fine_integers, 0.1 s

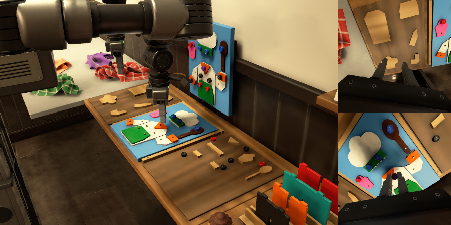R 429 -46 69, 0 0 -100, -36 -93 0, 15. L 365 262 149, 0 0 -100, -28 -96 0, 41. Base. Camera 153 -964 607, 27 83 -48, 94 -34 -6
42853,-4637,6947,-30876,5691,27,1550,36499,26245,14874,-31067,4487,39,4058,0,0,0

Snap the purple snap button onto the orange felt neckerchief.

42403,-2509,5833,-30842,5684,-4,0,36502,26219,14870,-31070,4486,40,4058,-10,0,-1
